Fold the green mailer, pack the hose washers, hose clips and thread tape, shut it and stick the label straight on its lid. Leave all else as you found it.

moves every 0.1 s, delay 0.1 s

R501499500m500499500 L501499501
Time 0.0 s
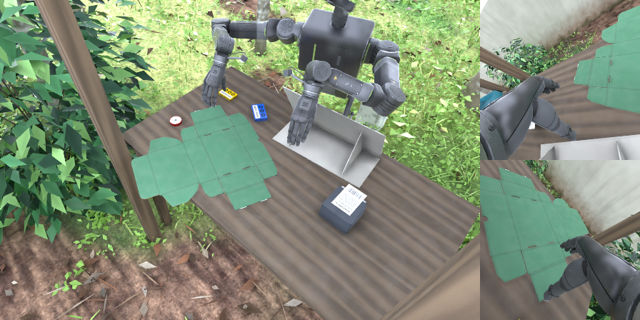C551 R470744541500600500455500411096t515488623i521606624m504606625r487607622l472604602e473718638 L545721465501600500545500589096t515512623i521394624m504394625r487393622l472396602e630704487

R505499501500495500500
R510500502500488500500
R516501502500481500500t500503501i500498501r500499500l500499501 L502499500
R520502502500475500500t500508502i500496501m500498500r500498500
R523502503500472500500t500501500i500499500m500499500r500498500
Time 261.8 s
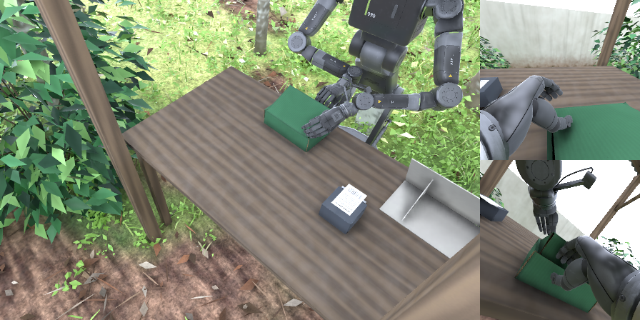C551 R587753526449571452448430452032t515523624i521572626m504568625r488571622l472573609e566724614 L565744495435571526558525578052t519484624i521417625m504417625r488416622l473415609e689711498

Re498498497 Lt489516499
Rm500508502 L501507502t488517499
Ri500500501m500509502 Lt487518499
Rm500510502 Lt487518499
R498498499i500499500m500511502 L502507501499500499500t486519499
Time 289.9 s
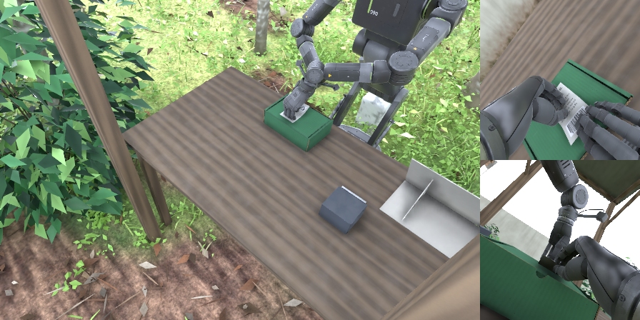C551 R562748534450542424476409465000t515541625i521554625m504552625r487549622l472550609e576729653 L553751522521596518589473536010t515468625i521443624m504443624r488440621l473436609e641684505

Rt500508497 Li500489503m500491504r499497502
Li500488503m500490504r499496502
Ri500496498 Li500487504m500488505r499495502
Li501486504m499488505
R500499499t500504499i500498499m500498499 L505515501i501485504m499487505r499494502
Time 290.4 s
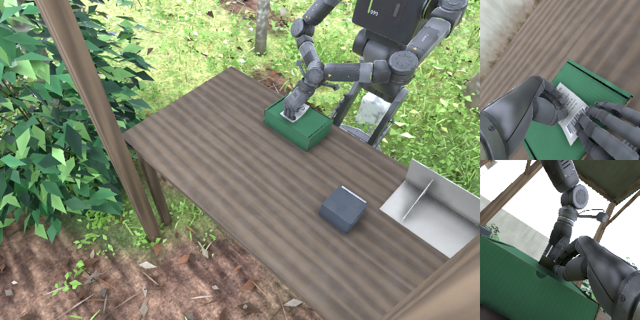C551 R562748534450542424476409465000t515541624i521554625m504552625r487548622l472550609e576729653 L553751522521596518589474536010t515468625i520443624m505443623r488440621l473436609e640684505

R500498499t500501500i500500501m500500501 L505517501i501484504m499486505
R500497498501500500500t500499500i500501500m500502500r500502500l500502500 Lm499485505r499494503
Rt500498500i500502500m500503500r500503500l500503500 Li502483504
R499498498t501501500i500501500m500500499r500501500l500501500 Li502482504m499484506r499494503
R498498498501500500500t501502499i500501500m500501500 Li502481504m499483506r499493503
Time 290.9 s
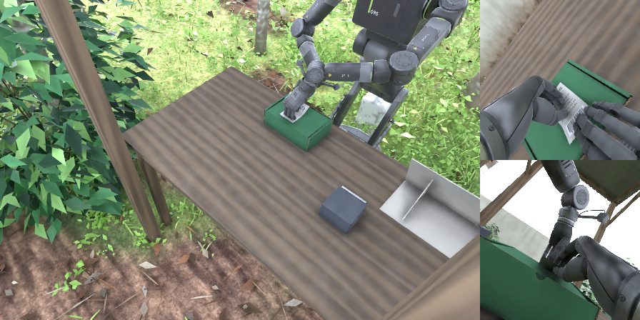C551 R562747534450543425476410465002t514537625i521555625m504554625r487550622l472552609e575729653 L553750522521596517590474536011t515468625i520442624m504442624r487439621l473436609e640684505

R498498497t501497499i500505500m500505500r500506500l500505500 Li502481504
R498498497501500500500t501491498i500509500m500510500r500510500l500513500 Li502480504m499482506
R499499499t501496499i500504500m500504500r500507500l500508500
R501500501t502495499i500505500m500505501r500508500l500507500 Li503479504m499481506r500493502
R503500504t501497499m500504500r500507500l500506500
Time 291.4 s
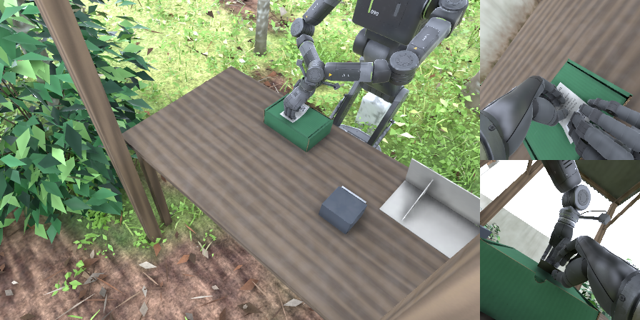C551 R562746533450543425476410464016t515530624i521562625m504560625r487558622l472562609e575728653 L553750522521596517590474536012t515468625i521441625m504441624r487438622l473436609e640684505

R505500506t501498499m500504500l500505500 Li503478504m499481506
R507499508501500499500r500503500l500503500 L504518500m499480506
R509499510 L504517500i503477504
R510499511t501502499m500501500r500501500l500501500 Li502477503m499480506r499493502
R511500512t501502499 L505516500i501481502m499480505r499494502
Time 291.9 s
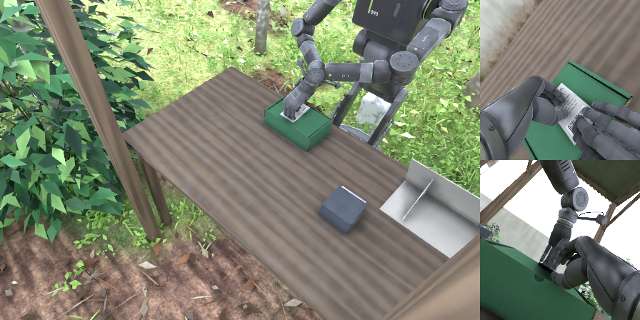C551 R563746535450544426476410464024t515526624i521565625m504565625r487565621l472567609e576729654 L553750522521596518590474536014t515468625i522439626m504439625r488437622l473436609e641684505

R511499511t501502499i500501500r500501500 Lr499497501
R510499510502500499500
R503500505t499501500 Lm499484505r500499501
Rt499500501 Li500487502
R498501498 Li500489502m499487505r500501500
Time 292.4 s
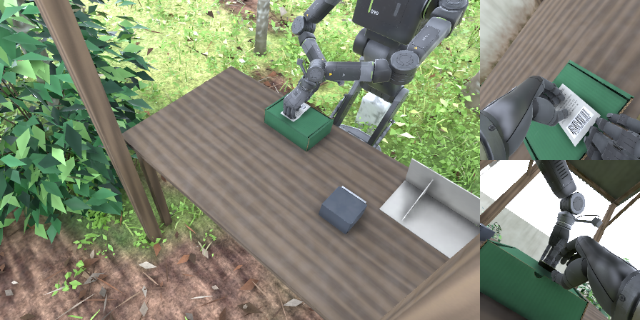C551 R568746540450545426475411462022t515528623i521566625m504565625r487566621l472568609e577729658 L553750523520596517590475536019t515468625i522434626m504435626r487434623l473436609e641684505

Li500490502m499487505r500501500
L505518499m499487505r500501500
Li500490502m499487505r500501499
Lm500488505r500501499
R499501497 Li500491502r500501499
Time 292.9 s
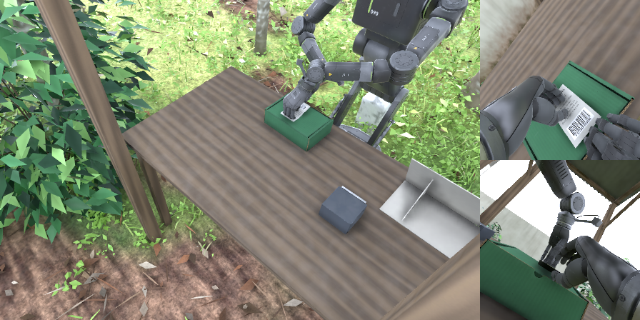C551 R567746540450545426475411462023t515528624i521566625m504565625r487566621l472568609e577729659 L552750523520596517590475536017t515468625i521436626m503437626r487437622l473436609e641684505

R498502496 Li500491501r500501500
Li500491501m500488505
Li500492501
Lm500488505
hold
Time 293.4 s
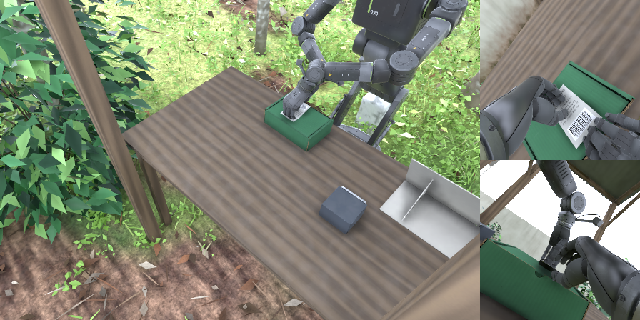C551 R567747539450545426475411462023t515528624i521566625m504565625r487566621l472568609e577729658 L552750523520596517590475536016t515468625i521437625m504438625r487438622l473436609e640684505

L507518499i500492502
R494499504502500499500
R486496512504500497500 Li500493502
R476495518506500496500
R470495520507500495500e480478523
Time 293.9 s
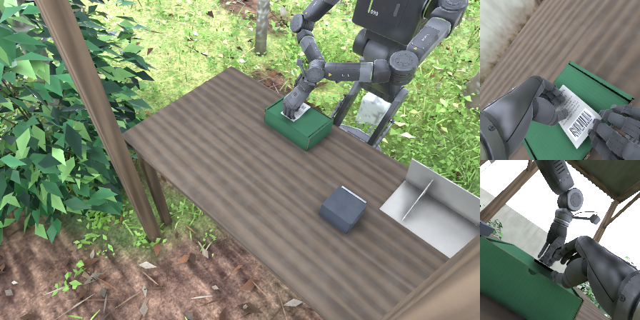C551 R564746543451549428473413459023t515528624i521566625m504565625r487566621l472568609e575727661 L552750523520596517590475536015t515468625i521437626m504438625r487438622l473436609e640684505

R468497516507500495500
R469501509507500496500 Li499493502
R477506502505500497500
R486508498
R493507497501501499500
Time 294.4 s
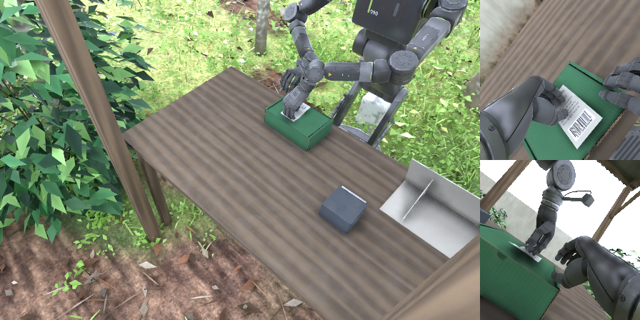C551 R550747549455559433467420451023t515528624i521566625m504565625r487566621l472568609e567718669 L552750523520596518590475536015t515468625i521438626m504439625r487438622l473436609e641684505

Li499493501
hold
hold
Li500494502m500486505
hold
L507518500
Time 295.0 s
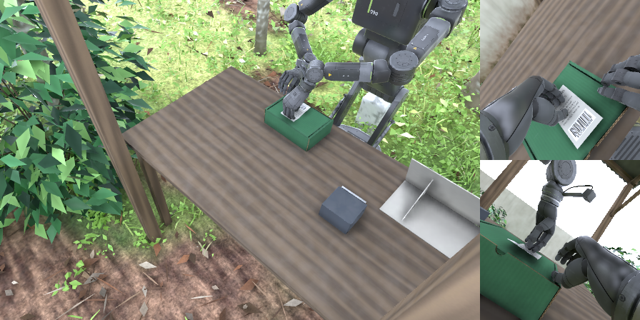C551 R549748549455560434466420451023t515528624i521566625m504565625r487566621l472568609e567718668 L552750522520596517590475536014t515468625i521438625m504439625r487438622l473436609e640684505

R501500498
hold
Lm500485506
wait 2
R499501499 Lm500484506
R500504499
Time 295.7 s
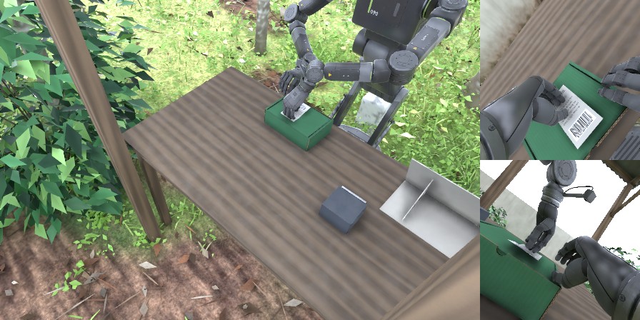C551 R549748549455560434466420451023t515528624i521566625m504565625r487566621l472568609e568718668 L552750522520596517590475536014t515468625i521439625m504439625r487438622l473436609e640684505

R500507498 Li501493502
R500508498
R499509498
R499510498t500494501 L507519500
R499510497t500491502 Lm499484506
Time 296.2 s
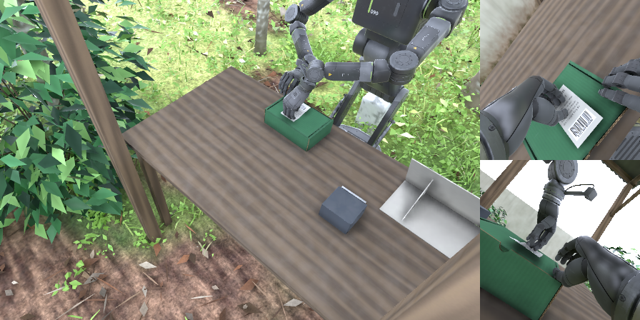C551 R549750549455560434466420451015t515535622i521566625m504565625r487566621l472568609e568719668 L552750522520596517590475536014t515468625i521438626m504439625r487438622l473436609e640684505

Rt500488503
Rt500485503
Rt500482503 Lm499483505
Rt500480504
R499509497t500479504 L507516500i500494501
R499511498t500477504 L506509500
R499512498t500476503 L507506501
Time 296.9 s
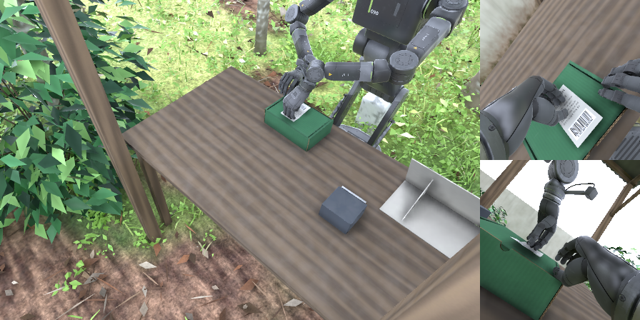C551 R549750549455560434466420451014t515537622i521566625m504565625r487566621l472568609e569719668 L552750523520596517590475536015t515468625i521437626m504438625r487438622l473436609e640684505

R499513497t500473504 L511509506
R499514497t500471503 L515512512i500501500m499489504
Rt500469503 L519514518502500497500i500505499m500493504
Rt500467503 L520515520i500505499m500495504
Rt500465503 L521515522503501496500i500504499m500497504
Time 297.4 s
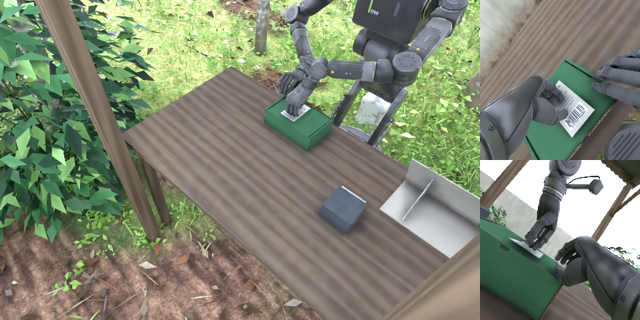C551 R549750549455559434466420451013t515537622i521566625m504565625r487566621l472568609e569719668 L557749526521596517590474536020t515468625i521435626m503431627r487438622l473436609e643684503

Rt500464503 L522515522m500497504
Rt500463503 L522513520m500495504
R499515498501500500500t500462502 L522512515m500493504
Rt500461502 L523511507
Rt500461502 L520512498
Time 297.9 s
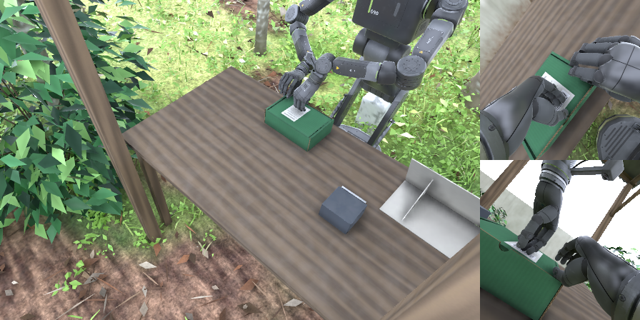C551 R549750549455559433467419451014t516536622i521566625m504565625r487566621l472568609e569719668 L566751536522596517590473535014t515468625i521438625m504439625r487438622l473436609e647687500

Rt499460502 L508513488
R500515498t499459502 L496513483m500490505
L488514478r500499500
R500515499 L485513476i500495502m499484506
L483513476i500492503m499480507r500495502
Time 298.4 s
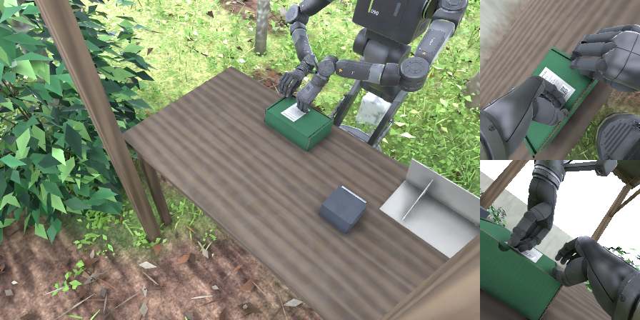C551 R549750549454559433467419452015t516535623i521566625m504565625r487566621l472568609e569720667 L567752533523595519589472535007t515468625i521444623m505447623r488442620l473436609e649687499

Rt499459501 L482514477i501490503m499477507r500493503
L482514476i501487504m499475508r500492503
Rt499459501 L482515477i501485504m499473508r499491504
L482515479i501484504m498471508r499489504
Rt499458501 L482516483i501482505m498469508r499488504
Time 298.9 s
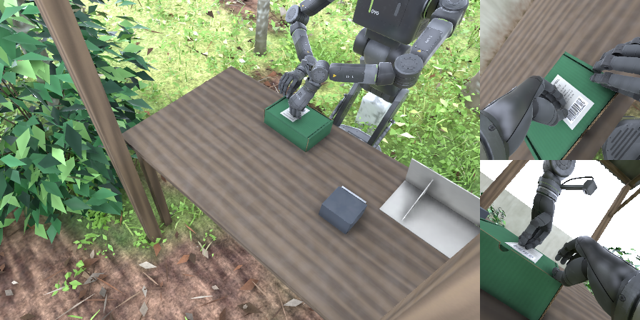C551 R549750549454558433467419452016t516535623i521566625m504565625r487566621l472568609e569720667 L558751523523595519589471535006t515468625i521447623m505448622r488443619l473436609e643686503

L480516492i501481505m498468508r498487504
L480516502i501480505m498468508r498487504
L481516510i501479505m499467508r498486504
R501517501 L486516514i501478504m499467508r499487504
L498516519i502479504m500469507
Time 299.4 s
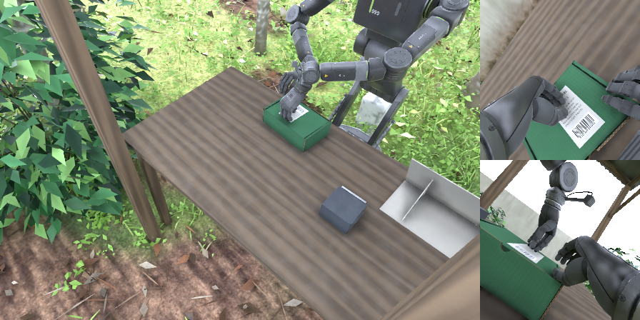C551 R549749548454558433467419452016t515534623i521566625m504565625r487566621l472568609e569720667 L548750521523596517589472536011t515468625i520443624m503441623r487439621l473436609e635685512

Rt502459500 L510515522i502480503m500470507
L518515524i502483502
R500517500t503459501 L521516525m501480505r501498501
Rt503460501 L523517525i502495501m502483505r501506499
R499516500t503460501 L524517524i501502501m502487505r501509498
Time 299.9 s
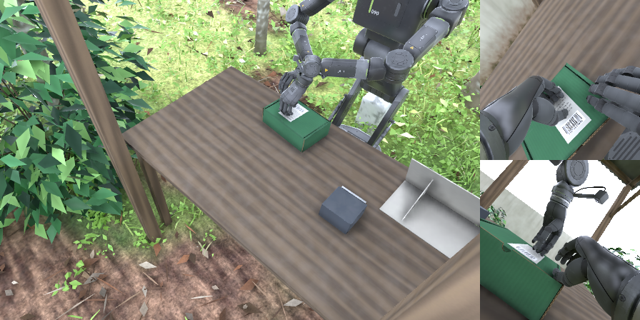C551 R549749549454559434467419451017t515534623i521566625m504565625r487566621l472568609e568720667 L551748529521597516590475536029t515468625i522423627m502424627r487428624l473436609e638686508

R500515500t503460501 L525516522i500507500m502491505r500508497
Rt502460501 L525516521i499513498m502496504
L524517520i499512497m502501503
Rt501461501 L521516517i499508498m501504502
L514515511i499504499m501505502
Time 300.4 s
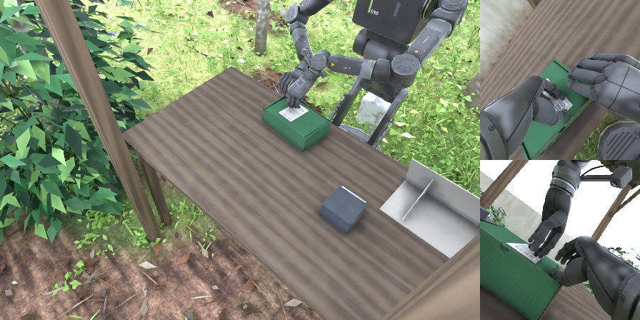C551 R549749549454559433467419451017t517534623i521566625m504565625r487566621l472568609e568719668 L560748538520597516590476536025t515468625i522435626m504421629r487438621l473436609e643688504

Lm500508501
Lm500507501
Rt500461501 Lm500505501
Lm499500501
hold
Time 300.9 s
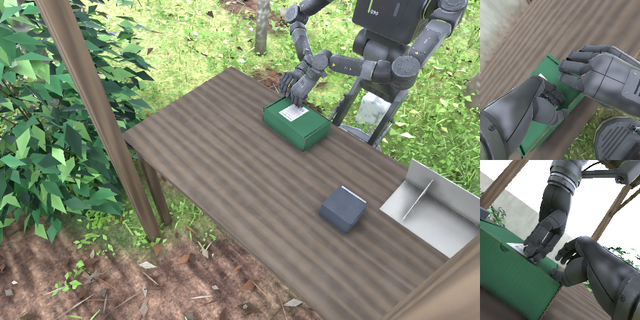C551 R549749549454559433467419452017t517534623i521566625m504565625r487566621l472568609e569719668 L563750541523596518589472535013t515468625i521439625m505441626r487438621l473436609e644689504

R500512499t500459500i500502500m500502500r500502500l500502500 L503502498t500501500i500499500m499494502r500499500l500499500
R498501501 L504491495501500499500m500493502
R495488504t499456499i500504500m500505500r500505500l500505500 L507480488501500501500t500503500i500498500m500491501r500498500l500498500
R491476512t499458497i499506500m500507500r500506500l500507500 L512470479500501505500t500505500i500496500m500493499r500496500l500496500
R487468518t497466496i499508500m500508500r500508500l500508500e484474520 L519468472499502507500t500502500i500498500m500499498r500498500l500498500
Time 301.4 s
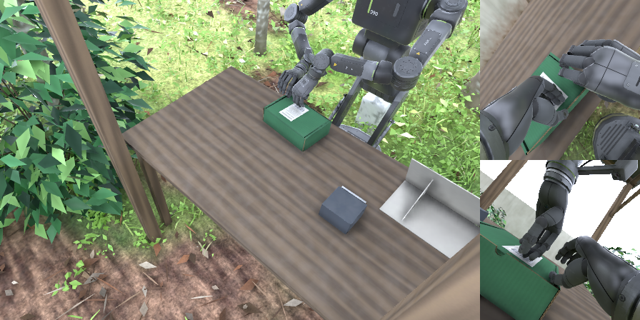C551 R547746549455560434466420451034t520519625i522568625m504568625r487569622l472570609e567718669 L565747539523595519589471535018t515469625i521437625m504435628r487437621l473434609e646688502

R483462523t497476495i500510500m500510500r500510500l501509500e482467523 L525469466499502509500t500506500i500493500m500497498r500494500l500494500
R482461522t497491497i500513500m500512500r500512500l500511500e485466523 L527472464499502510500t500503500i500497500m500499499r500497500l500497500
R485466519t498510502i500509500l500508500e489469520 L528473461499503510500t500508500i500492500m500494500r500493500l500493500
R488474514t499520504 L528473460499503510500t500503500i500498500m500498500r500498500l500498500
R495486507t499519503l500502500 L528475460499502510500t500507500i500493500m500494500r500493500l500494500e551488482
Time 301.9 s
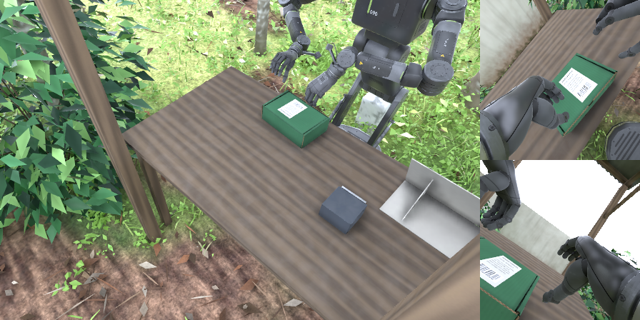C551 R539729560455560434466420450082t516487621i521584625m504584625r487584622l472586609e560702680 L575732522508598516594487532031t515476625i521430625m504430625r487430621l473428609e666682487

R499495502t499513501 L527476463499502510500t500502500i500498500m500498500r500498500l500498500e547488487
R501499500 L523479468499502508500t500507500i500493500m500493500r500493500l500493500
L518483475500502506500t500511500i500490500m500489500r500490500l500489500
L510491487500501503500i500490500r500490500l500492500
Lm500494500l500496500
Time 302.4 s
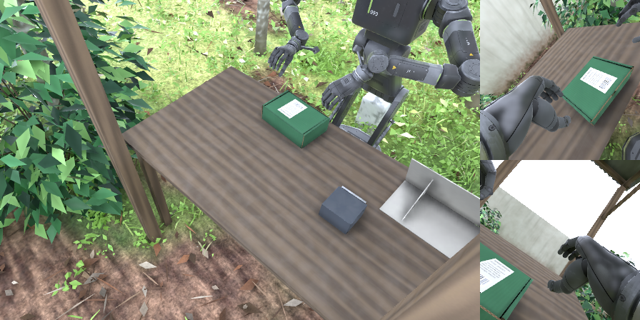C551 R538726562455560434466420450062t515508624i521585625m504585625r487585622l472588609e559699682 L587721504493599515596502528050t515485625i521420625m504421625r487420621l473417610e689677481

Ll500498500
Lt500501500
hold
Ll500499499
R502499501 L501500499l500498499
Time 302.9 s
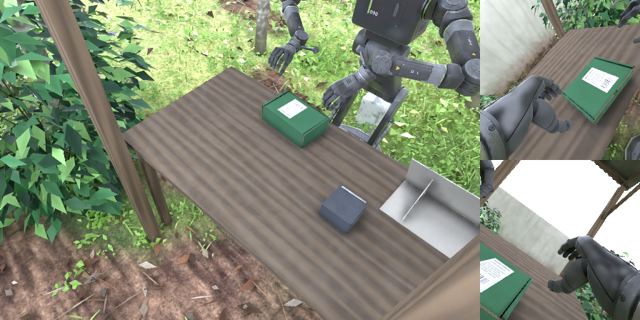C551 R537726562455560434466420450062t515508624i521585625m504585625r487585622l472588609e559699682 L587720503493599515596503528062t515492625i521415625m504415625r487414621l472412610e691676481

R502499502
Ll499498499
hold
hold
R497497503504500497500 L489505507501499498500t500497500i500504500m500503500r500503500l499499499
R493495507509499494500t500501500i500499500l500499500 L477511514502497496500t500496500i500502500m500501500r500506500l499504499
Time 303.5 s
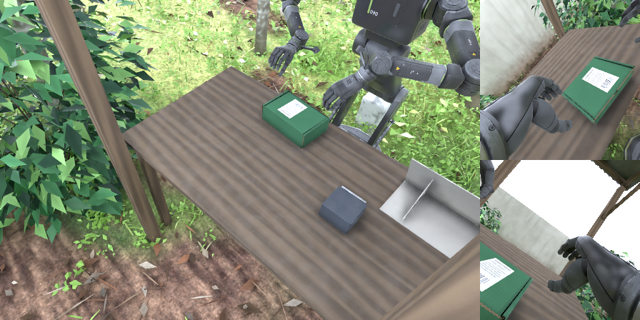C551 R538726562455560434466420450062t515508624i521585625m504585625r487585622l472588609e559699683 L587720503493599515596503528062t515492625i521415625m504415625r487414621l473415610e691677481

R489493510514499492500m500499500l500500499 L465517521502495494500t501486499i500507500m500504499
R486493512516499490500m500500501r500499500l500499500 L459520523502494493500t500497500i500504500m500505500l500498498
R487492513517498489500t500501500m500499500 L456521525502494492500t500495500i500508500m500510500r500507500l500501499e442506519
R487492513518498488500l500498500 L456521525502494492500t500495500i500511500m500512500r500508500l500508500e444505523
R488492513518499488500t500505500i500497500m500499500l500499500 L457520525502494493500t500489500i500512500m500512500r500511500l500512500e445505528
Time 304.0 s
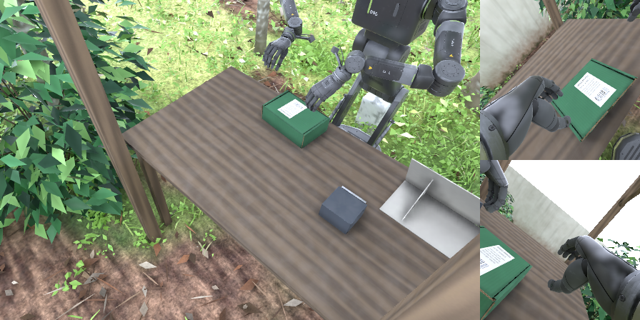C551 R532724568466579450457439433060t515509624i521584625m504585625r487585622l472587609e554684686 L570729513502598519593491535047t515484624i521422625m504422625r487422621l473417609e667681487

R488493513518499489500t500501500i500499500r500499500l500499500 L461522523502494494500t500489500i500512500m500512500r500512500l500512500e450507531
R486493516516497489500m500499500 L468523519502495495500t500490500i500506500m500505500r500505500l500511500
R485495519514494488500t500499500 L478526513501497496500t500497500i500504500m500504500r500505500l500505500
R482496524510492488500 L488523506t500498500m500501500l500503500
R481497526507489488500 L496520502500499500500t500496498i500504499m500503499
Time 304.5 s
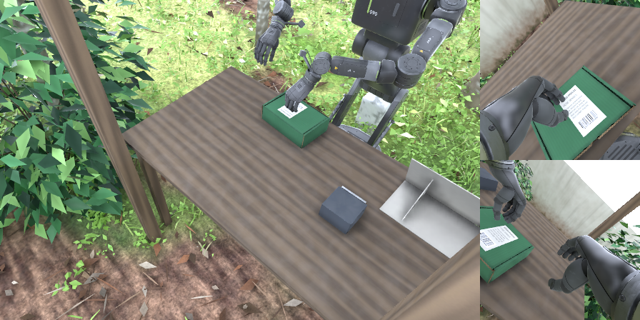C551 R525722577486596475451471418057t515511624i521583625m504583625r487584622l473586609e551671687 L552741524512597523588479543018t515470625i521437626m504436625r487435622l472434609e644684501

R480497527504489489500 L500516499t500498500i500501500m500501500
R482497525503490491500 L501514500t500497500i500502500m500501500
R487498518502492494500 L501513500t500494499i500503499m500501500
L501511500t500501500i500499500m500500501
R501499501500499499500 L502509500m500498501
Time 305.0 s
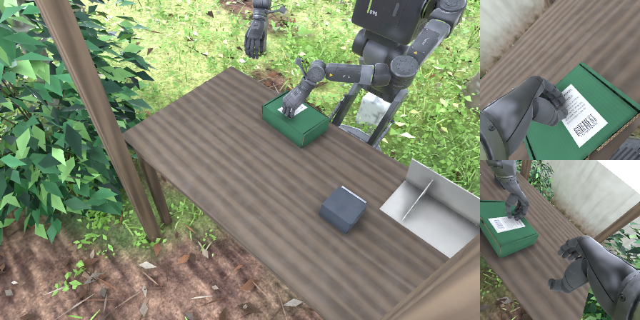C551 R516721590506598482463485408057t515511624i521583625m504583625r487584622l473586609e553666691 L550750524512597523588479543010t516466624i521441625m504440624r487438621l472435609e643689505

Lr500498501
Li500497501m500495503
Li500496501m500494503r501496502
hold
L503509501i500495501m499493503
L503512501m499492503r500495502
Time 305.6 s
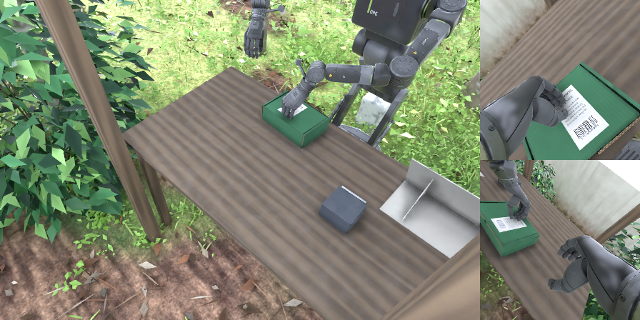C551 R516721590507598482463486408057t515511624i521583625m504583625r487584622l473586609e553666690 L550750524511597522588480544012t515468624i521441625m504442623r488440620l472435609e643689505

L504515501i500494502m499491504r500494503
L504516500r499493503
Li501492502m499489505r499492504
L504517500m500488505
Li501491503m500487506r499491504
Li501490503m500486506r499490504
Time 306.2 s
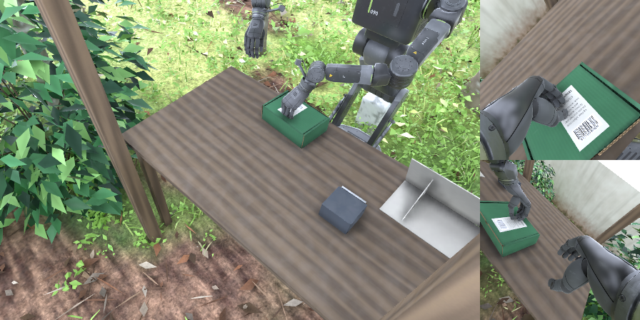C551 R516721590507598482463486408057t515511624i521583625m504583625r487584622l473586609e553666691 L549751524510597521588481544011t515468624i521442624m504443623r488441620l472435609e642689506

L499501498500500500500i501489503m499485506r499489504
L501496499502500498500m499484506r499488504
L505491499503500496500i501491502m500486505r499490503
L504490505502500495500i500503499r499496502
L496489512499500497500i499507498m500494502r500502500
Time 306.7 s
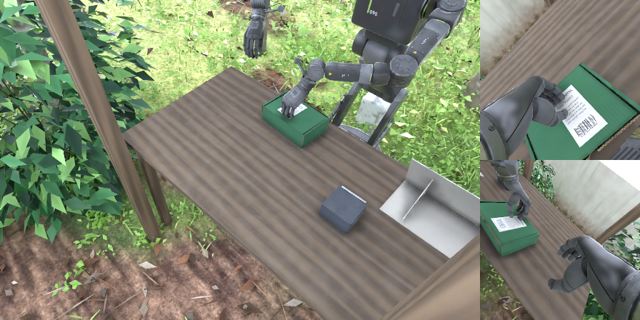C551 R515721590508598482463486408057t515511624i521583625m504583625r487584622l473586609e553666691 L550748524514597522587477544023t515468624i522431627m504430628r487430624l472435609e642688505

L488494519497501498500m500506498r501507498
L485501521496502498500m500510496r501507497
L489511516497501498500m500509496
L495520507i500501500m500505498r500502499
L501519500
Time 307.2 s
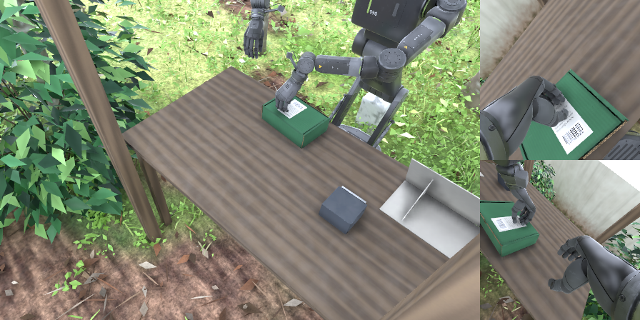C551 R515721590508598482463486408057t515511624i521583625m504583625r487584622l473586609e553666691 L544749532518597517587476544017t515469624i521438625m504437625r488437622l472435609e634686513

L504511499
L505510500i500496502
Li500495502m500496503r500497501
Li500494502m500495503
L505512500i501493502
L505514500i501492503m500493504r499496501
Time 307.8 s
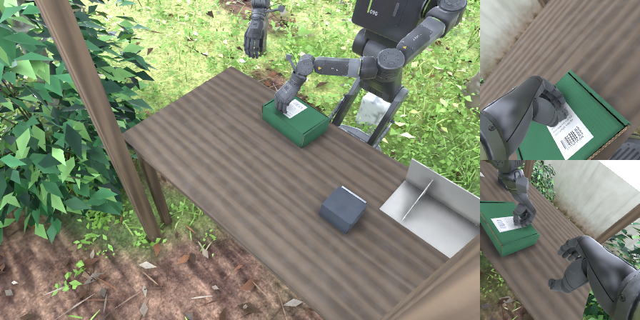C551 R516721590507598482463486408057t515511624i521583625m504583625r487584622l473586609e553666690 L543750532517597517587478544011t515468624i521442624m504442623r488440621l472435609e633688515

L506516500i501491503r499496502
L506517500i500490503m500491504r499495502
L506518500i500489503m500490505
Li501488503m500489505
Li501487503m500488505r500494502
Li501486504m500488506
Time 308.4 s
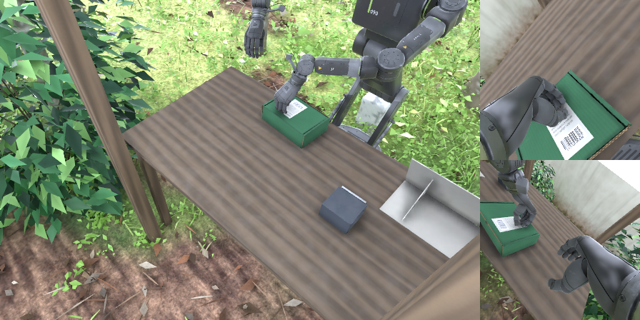C551 R516721590507598482463486408057t515511624i521583625m504583625r487584622l473586609e553666690 L543751532516597516587479544011t515468624i521443624m504442623r488439621l472435609e633688515

Li501485504m500487506r500494503
Li501484504m500486506r500493503
L499501498500500500500i501484504m499485506
L501497499501500498500i501483504
L504492499i500486503m499487505r499497501
L516491508i500492501m500491503r500503499
L529490520i500499500m500495501r500505498
